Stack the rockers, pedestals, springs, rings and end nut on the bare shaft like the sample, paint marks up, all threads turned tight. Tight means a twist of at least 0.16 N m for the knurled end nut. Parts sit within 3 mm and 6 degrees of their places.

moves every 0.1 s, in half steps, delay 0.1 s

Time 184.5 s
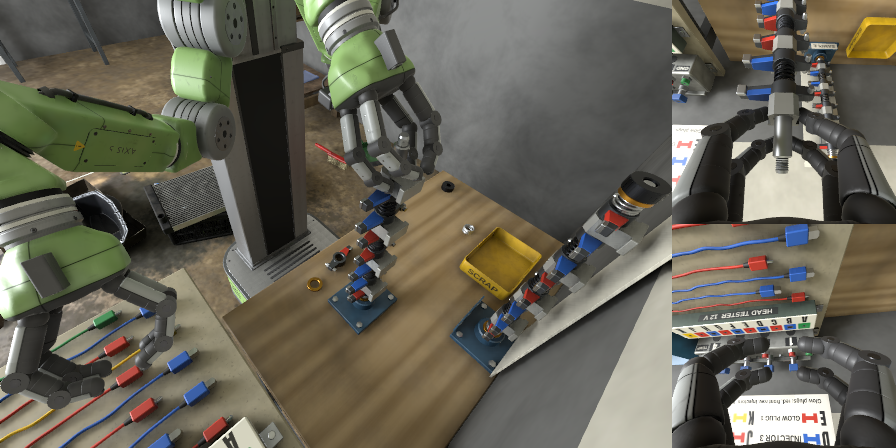C549 R452584271539574446582499558027t519478630i518521630m482521631r482479631e443577370 L523556319547570446575500566025t518520647i518478647m482490644r482511644e509555415

Lt500501500i500499500
L501496501500500497500t500501500
Lt500502500i500498500m500498500r500502500
L500484503500500500500t500502500i500498500m500497500r500503500
L501470504500498500500t500504500i500496500m500494501r500506501
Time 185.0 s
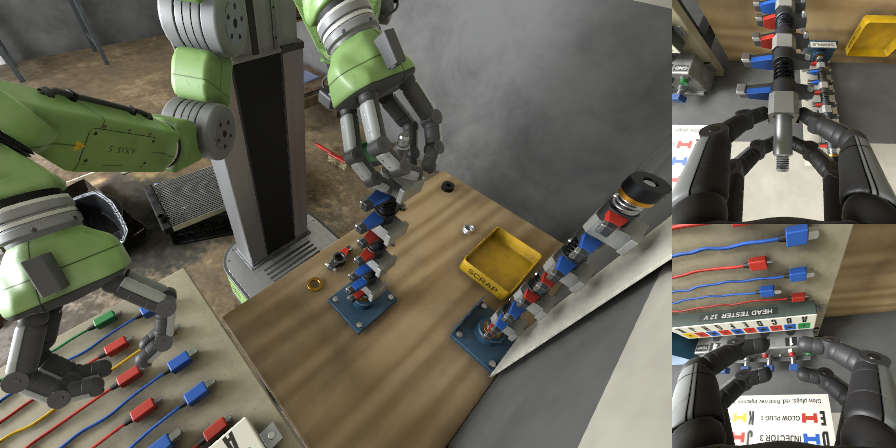C549 R452584271539574446582499558027t519478630i518521630m482521631r482479631e443577370 L523555319548569447575499566030t518522647i518476647m482489644r482512644e509555414

L488462514500494500500t500509500i500491500m500485502r500514502
L471466527500488500500t500509499i500491499m500483502r500516502
L454480545501478501500i500495500m500486502r500513502
L445498559503470503500i500499500m500492501r500508501
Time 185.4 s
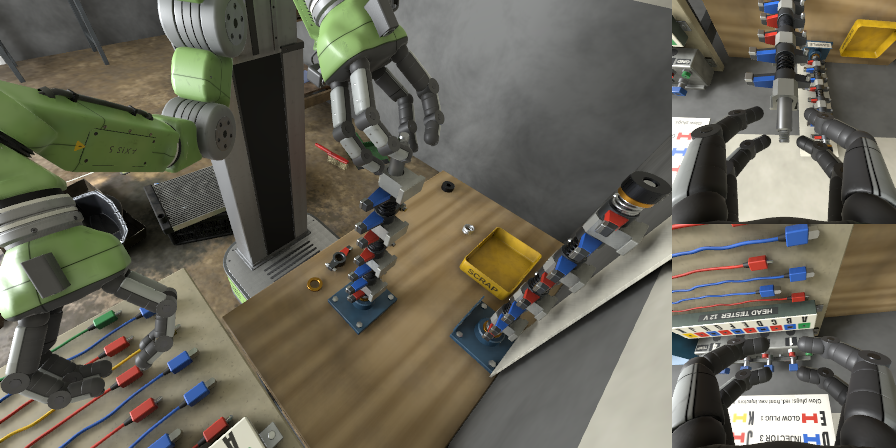C549 R452584271539574446582499558027t519478630i518521630m482521631r482479631e443577370 L518548324552570451569500573048t518531647i518467646m482472646r482528646e506551413

L453526568504464504500m500496501
L470556571504458507500
L492584565505454509500
L505598555505450509500m500499500r500501500
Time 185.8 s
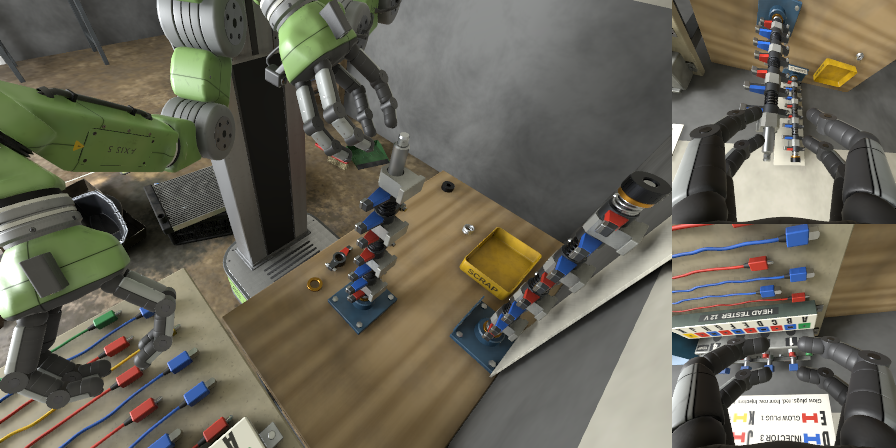C549 R452584271539574446582499558027t519478630i518521630m482521631r482479631e443577370 L511556336560573466549501587048t518532646i518468647m482469647r482531646e503549417

L513608537504444507500
L518608522503440506500
L512610510501440504500
L505612506501444501500
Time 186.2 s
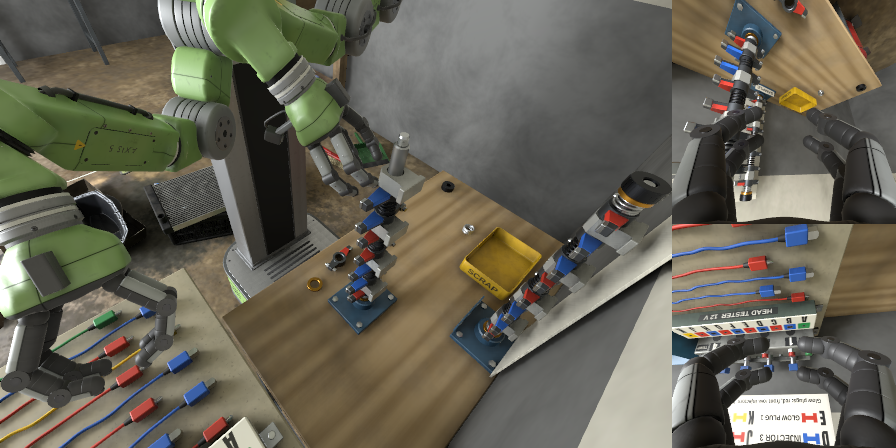C549 R452584271539574446582499558027t519478630i518521630m482521631r482479631e443577370 L514578344565576493511500599048t518532646i518468647m482468647r482532646e504547418

L497616506500446500500
L488618508499450499500
L484620509499452499500e483514440
L484620509499456499500
